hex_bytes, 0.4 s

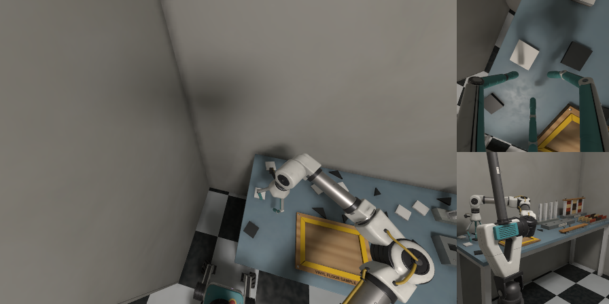R 203 812 253, -3 100 0, 98 2 -22, 74, tips 0 -43 200, 37 22 200, -38 22 200. Base. Camera 860, 0 83 55, 100 1 0

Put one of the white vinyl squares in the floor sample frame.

94F6558907D17FA7FE931800800800800800800800800800800800800
